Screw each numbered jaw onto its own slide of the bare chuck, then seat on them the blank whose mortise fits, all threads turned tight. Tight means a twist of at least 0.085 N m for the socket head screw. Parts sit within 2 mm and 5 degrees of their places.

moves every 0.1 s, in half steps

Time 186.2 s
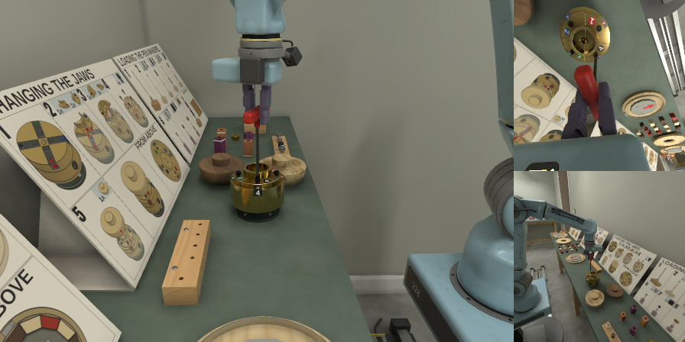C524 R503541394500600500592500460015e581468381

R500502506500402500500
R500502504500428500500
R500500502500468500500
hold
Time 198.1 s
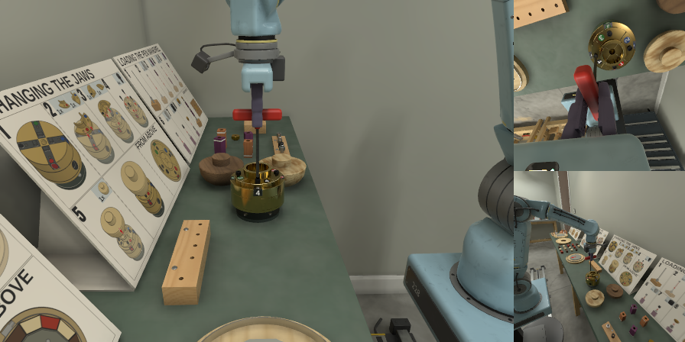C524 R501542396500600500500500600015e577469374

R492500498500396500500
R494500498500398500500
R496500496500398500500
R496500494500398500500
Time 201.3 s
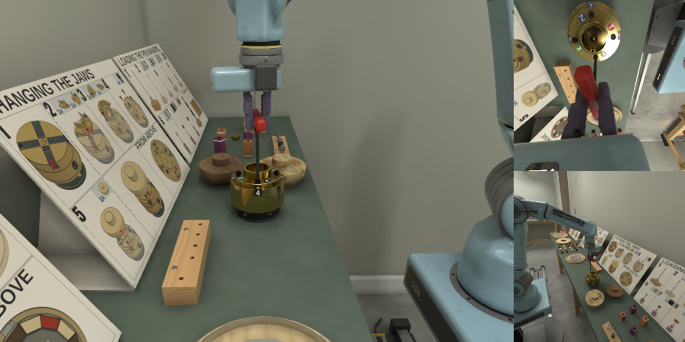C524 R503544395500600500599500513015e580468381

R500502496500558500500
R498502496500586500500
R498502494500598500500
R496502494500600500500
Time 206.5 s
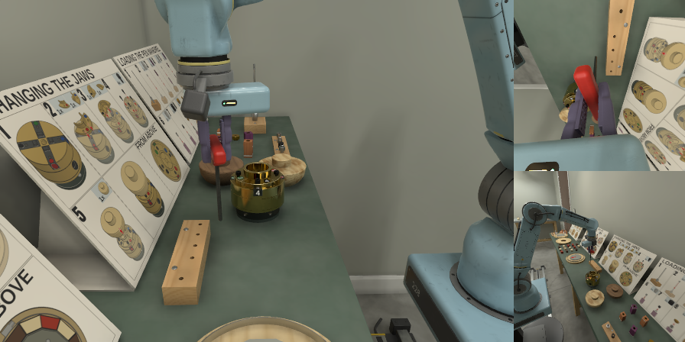C524 R485546363500600500405500467015e564473369

R473516445500394502500
R473516445500394500500
R473518445500394500500
R473520447500396500500
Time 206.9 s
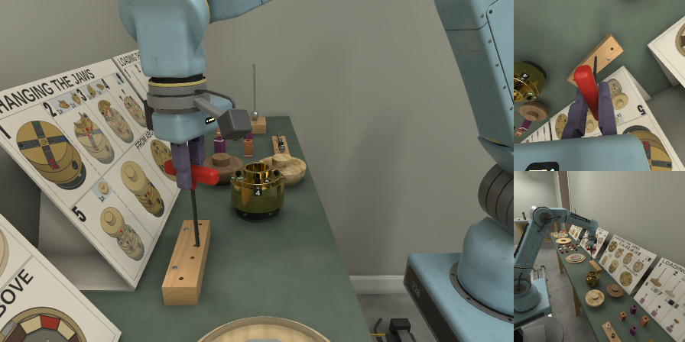C524 R479550351500600500457500410015e557477368

R476520453500406502500
R482518463500424500500
R491510482500456500500
hold
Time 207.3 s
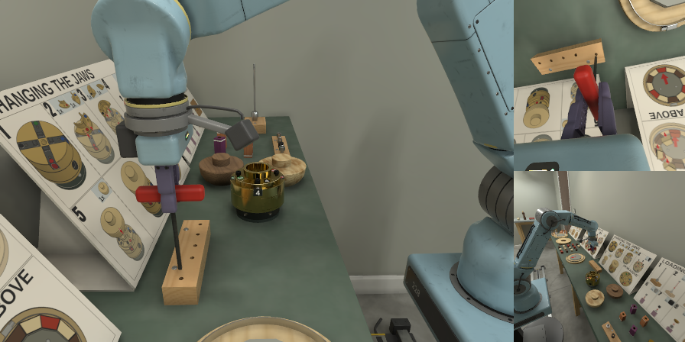C524 R476553344500600500502500400015e551481367

R500500500
hold
hold
R500508500
R500518500
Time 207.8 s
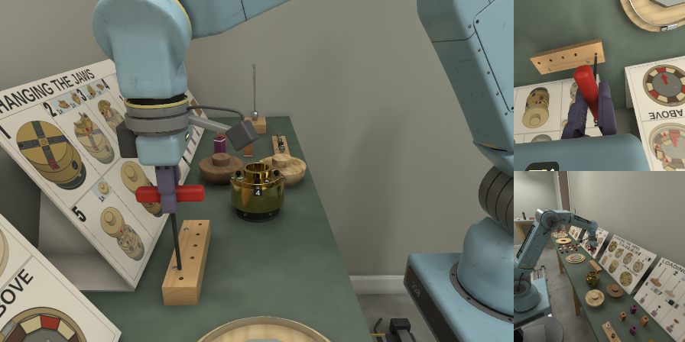C524 R476553344500600500502500400015e551481367

R500520500
R500512500
R500510500
R500512500
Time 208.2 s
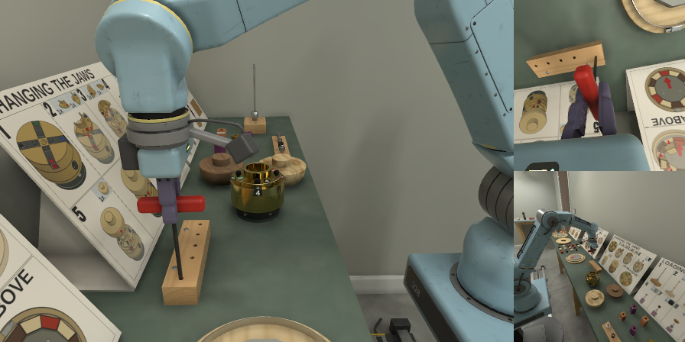C524 R476557344500600500502500400015e550481367

hold
hold
hold
R500512500
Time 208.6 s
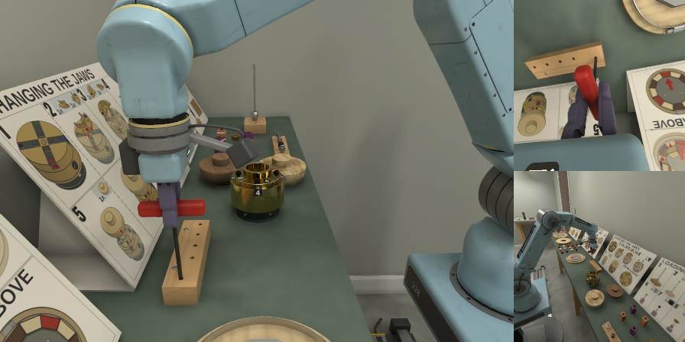C524 R476558344500600500502500400015e550482367

R500524500
R500528500
R500524500
R500514500
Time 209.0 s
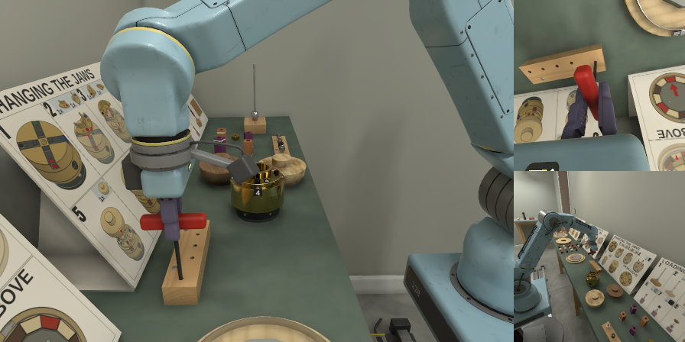C524 R476563344500600500502500400015e548483367

hold
hold
R500502500500498500513
hold
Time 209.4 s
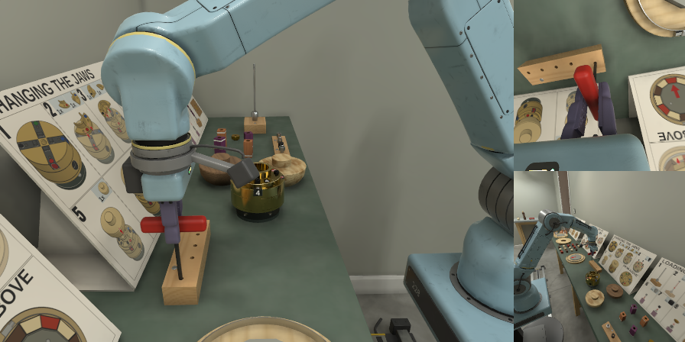C524 R476564344500600500502500400018e548483367

R500500498
hold
hold
hold
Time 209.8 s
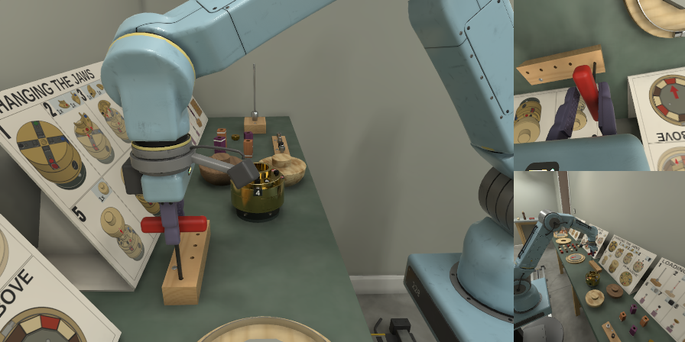C524 R476564344500600500503500400028e548483367

hold
hold
hold
hold
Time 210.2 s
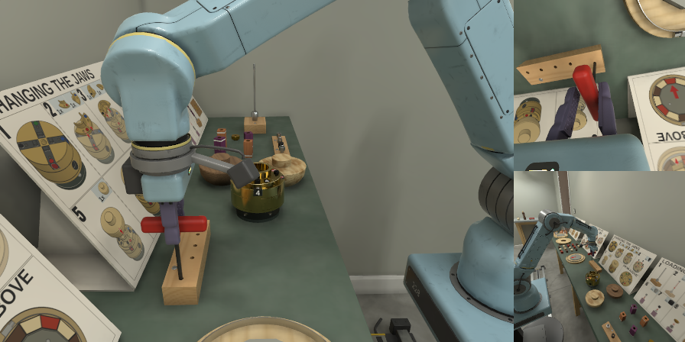C524 R476564344500600500503500400028e548483367

hold
R500470500
R502440504
R511426519
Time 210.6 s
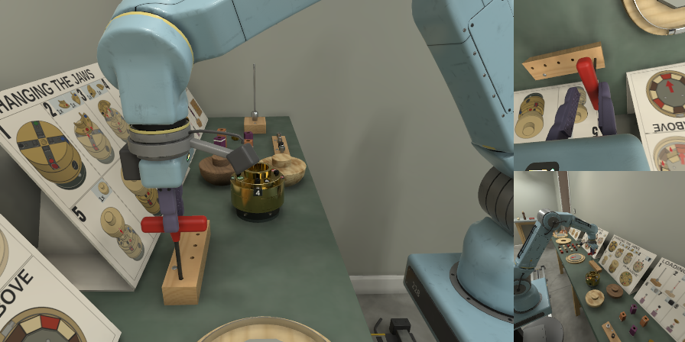C524 R476557344500600500503500400028e550481367

R522432539500498500503
R537448566506480502500
R549468589512458505507
R555486597516440503500
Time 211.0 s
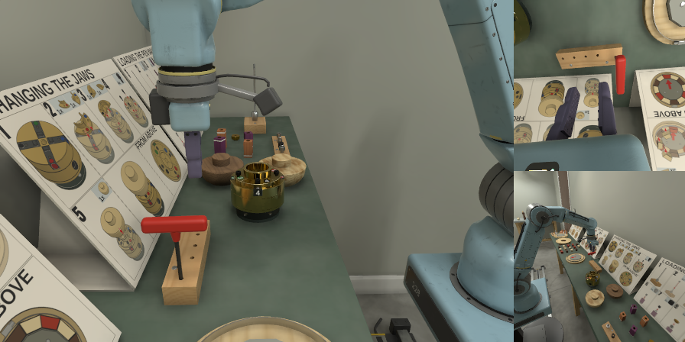C524 R483546358498600504518504402028e562475372

R557496601520430501512
R555506603522428499500
R555512605522426497511
R553516603524428495500
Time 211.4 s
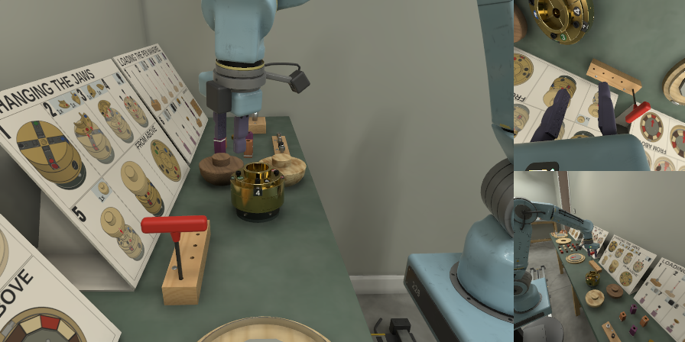C524 R495547380493598517565517426043e576469377

R555518603526428493504
R553522601526430491500
R551526601527430487505
R549530601529430485500
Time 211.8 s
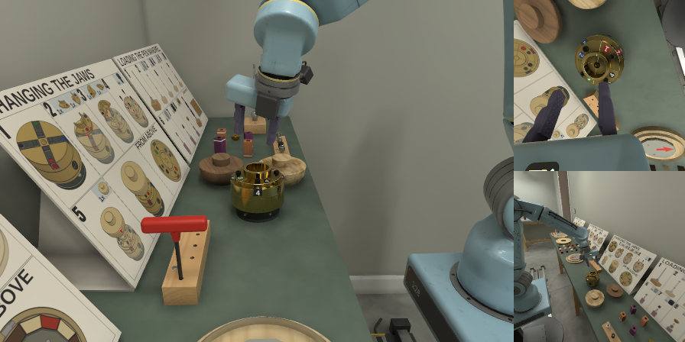C524 R507552402487595530594522474052e586466378

R547532601529432483504
R547536601529434481500
R543538598531436482500
R537542590525450483500
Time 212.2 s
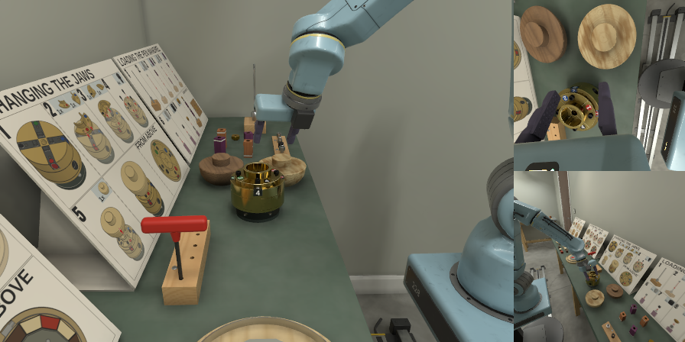C524 R517559423481589542596508526056e589466380

R530546582519466487500
R517546565510482495500
R510542545
R503524524500500500500
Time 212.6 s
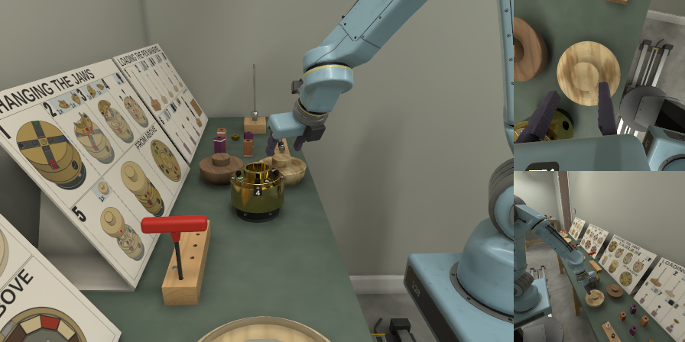C524 R522569438479586546591500542056e584468386

hold
hold
hold
R498506502
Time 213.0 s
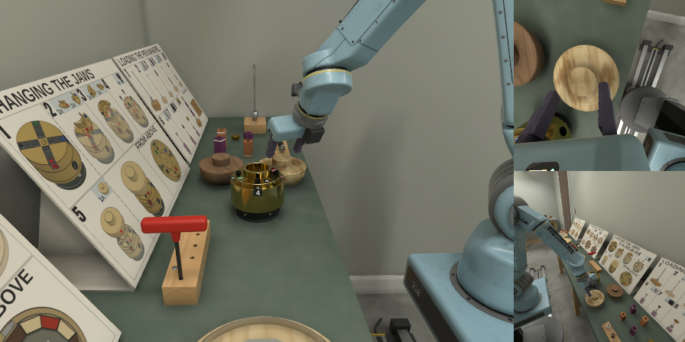C524 R522570439479586546591500542056e583468387

R496514506
R491522510e483508517
R491524512
R493520510
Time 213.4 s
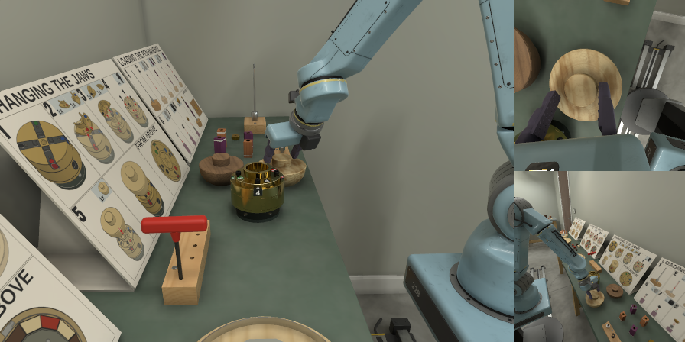C524 R520575441479586546591500542056e579470390

R494512504
R496504502
hold
hold
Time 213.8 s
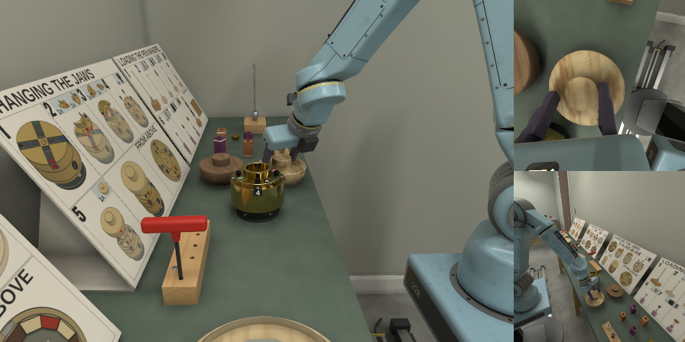C524 R519576441479586546591500542056e577470391

R500500500500500500460
R500500500500500500460
R500500500500500500460
R500500500500500500460
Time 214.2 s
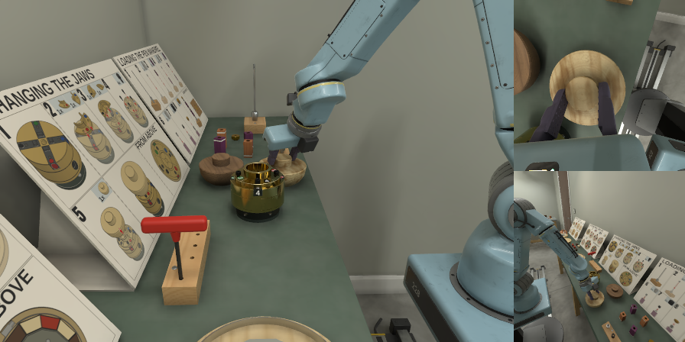C524 R519576441479586546591500542042e577470391

R500500500500500500490
R500500500500500500490
R500500500500500500490
hold
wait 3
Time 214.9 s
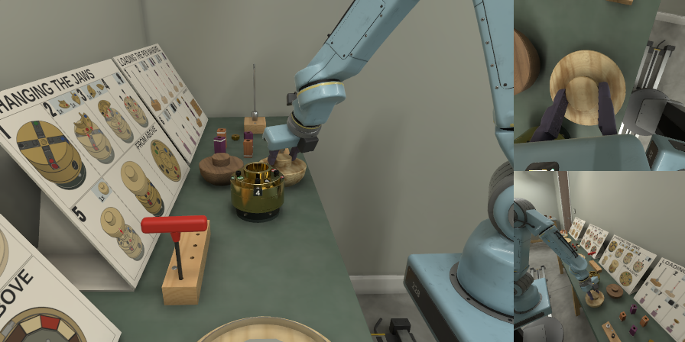C524 R519576441479586546591500542042e577470391

R500492500
R500480500
R498454496500498500500
R496432492500494500500
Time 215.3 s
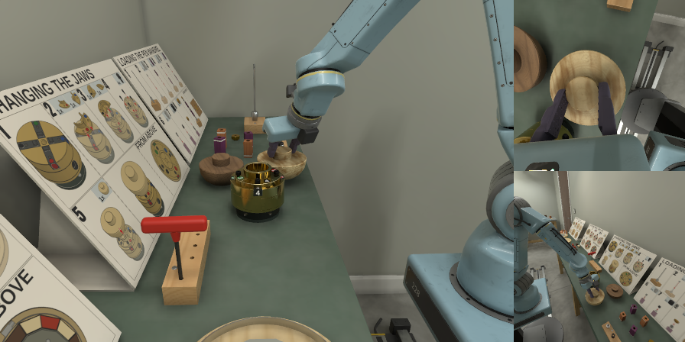C524 R519569441479586546590499543042e581469390

R495414484500494502500
R491410478500494502500
R487422473500494500500
R487444475500496500500
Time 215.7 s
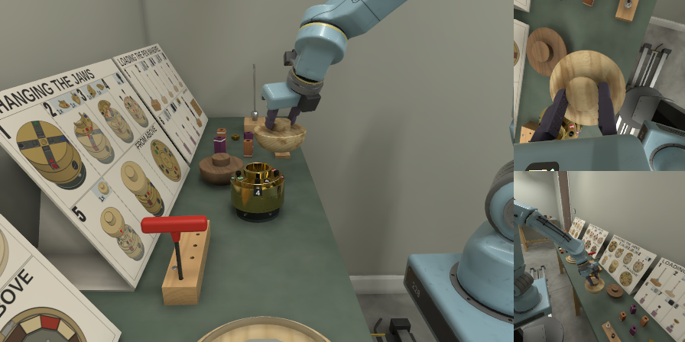C524 R517552436476586544588500547042e591466383

R491470484
R496490494500498500500
R500498500
hold
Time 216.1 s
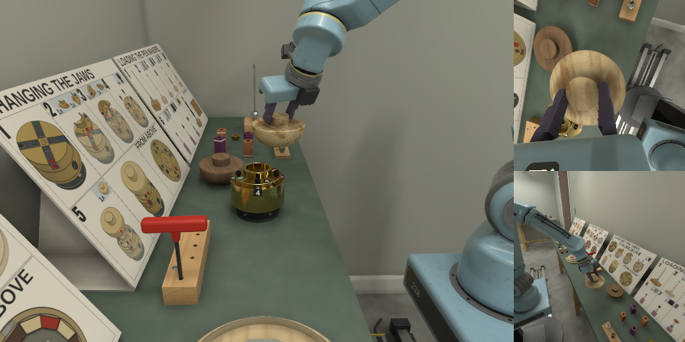C524 R516550434476586544588500548042e593466381

R498498494
R486498467500492500500
R473498437500482500500
R466498422500476500500
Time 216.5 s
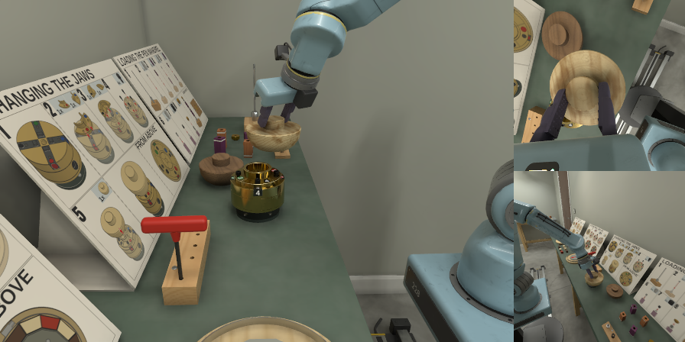C524 R513550428473586543584500554042e593465380

R466500420500476500500
R466500420500478502500
R468500424500478502500
R479506449498486500500
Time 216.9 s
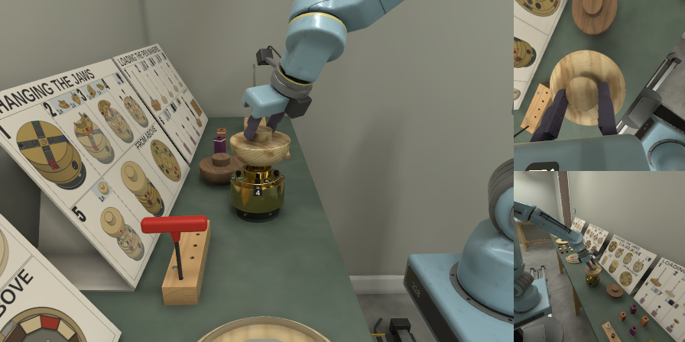C524 R505550409466586537573500569042e593465377

R489512477498494500500
R496516494
R500514498
R502514500
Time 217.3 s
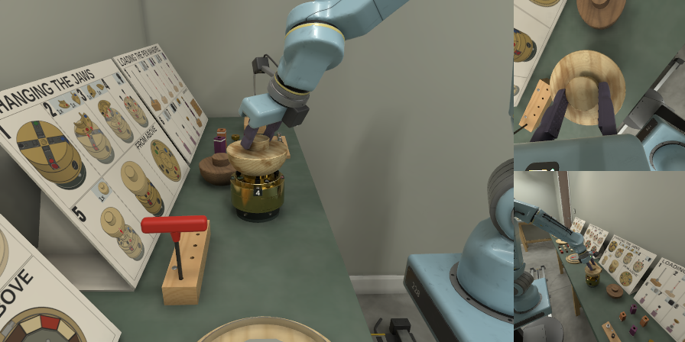C524 R505553408465587536572500569042e591466378

R500512500
R500508500
hold
hold
R500504502500500500516
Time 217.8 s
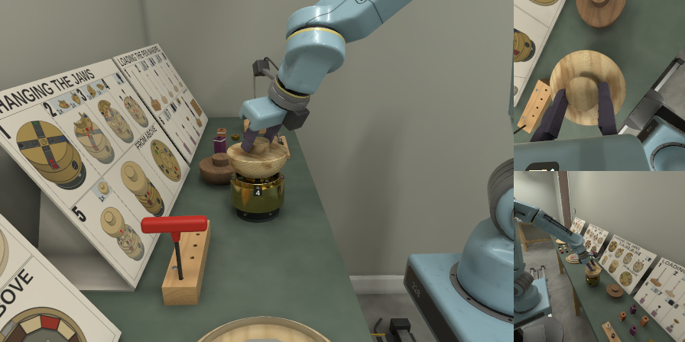C524 R505554408465586536572500569042e590466378

R500502502500500500518
R502500502
R506492500500500500512
R514474493
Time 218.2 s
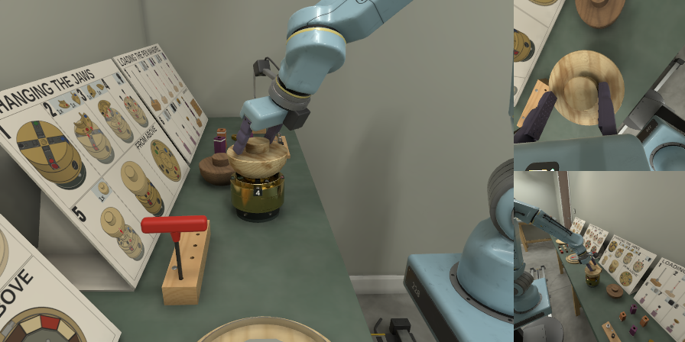C524 R505554408465586536572500570064e591466378

R519456483500500500504
R525440475
R528434471500500500504
R527436473
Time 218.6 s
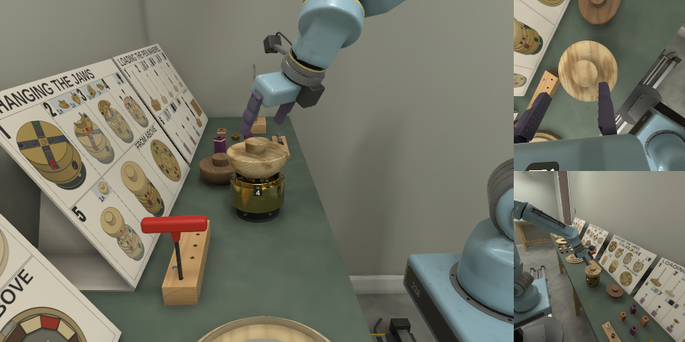C524 R510542403465586536572500570072e602464372

R521448477
R511472489
hold
hold
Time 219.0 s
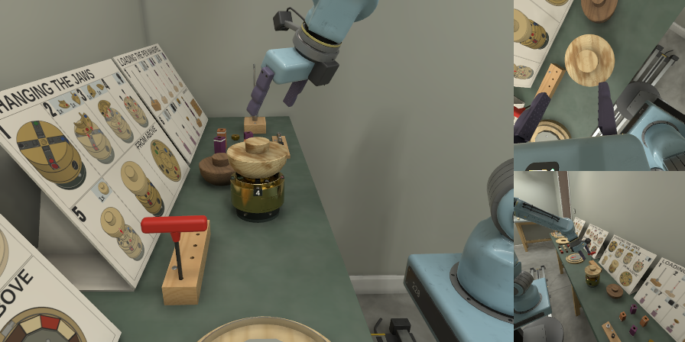C524 R513535400465586536572500570072e608464369

hold
hold
hold
hold
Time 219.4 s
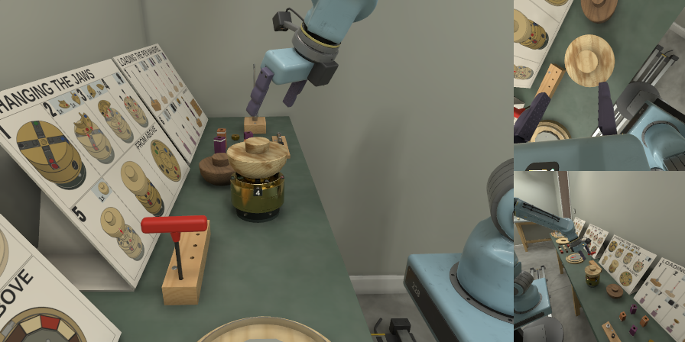C524 R513535400465586536572500569072e607464369

hold
hold
hold
hold
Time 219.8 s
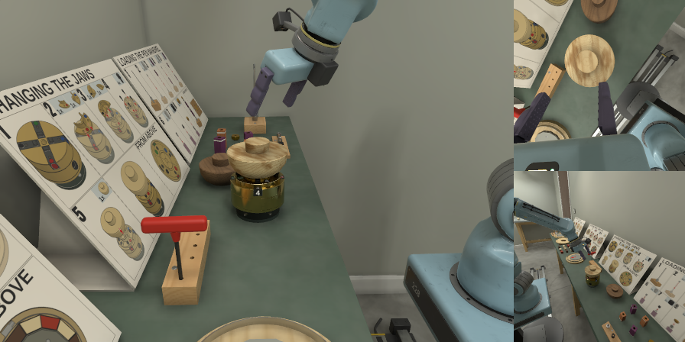C524 R513535400465586536572500569072e607464369

done
